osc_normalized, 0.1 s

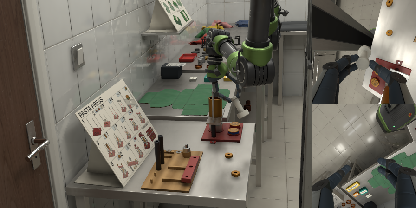R 62 -679 1110, 0 0 -100, 51 86 0, 64, tips 0 -41 145, 12 40 147, -12 40 147. L 200 -87 982, -53 16 -83, 85 13 -52, 22, tips 0 19 145, 12 -20 147, -12 -20 146. Base. Camera 37 1556 1522, 26 -91 -32, -96 -26 -7

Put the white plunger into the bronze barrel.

[0.000, 0.000, 0.000, 0.000, 0.000, 0.000, -0.01, 0.000, 0.000, 0.000, 0.000, 0.000, 0.000, 0.000, 0.000, 0.000, 0.060, -0.080, 0.075, -0.082, -0.105, -0.048, 0.89, 0.000, 0.000, 0.000, 0.000, 0.000, 0.000, 0.000, 0.000, 0.000, 0.000, 0.000, 0.000]
